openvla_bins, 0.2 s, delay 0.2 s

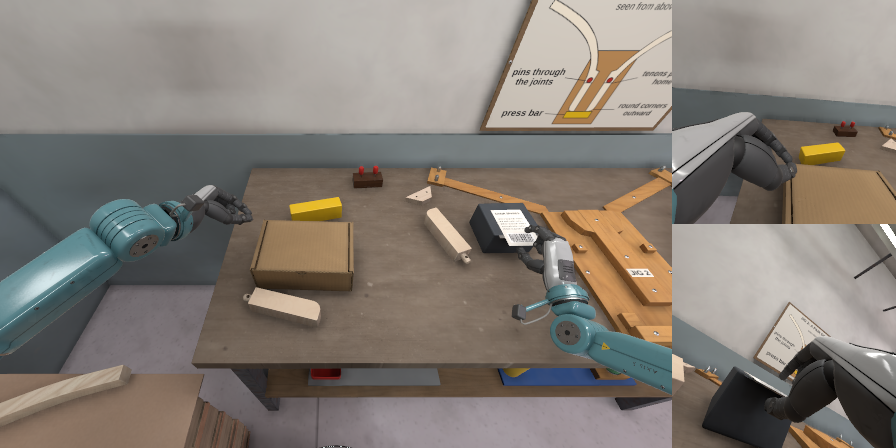R 434 38 665, -2 -31 95, 20 -93 -30, 19, tips 15 23 125, 15 71 125, 7 43 75. L -186 -18 603, 68 29 68, 33 71 -63, 0, tips 16 -40 122, 17 -55 123, 6 -43 73. Base. Head 0 48. Camera 1382, 0 -67 -74

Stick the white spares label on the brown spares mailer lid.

128 128 128 128 128 128 28 128 129 128 128 128 128 128 128 128 128 128 128 128 128 128 16 128 128 128 128 128 128 128 128 128 128 128 128 128 128
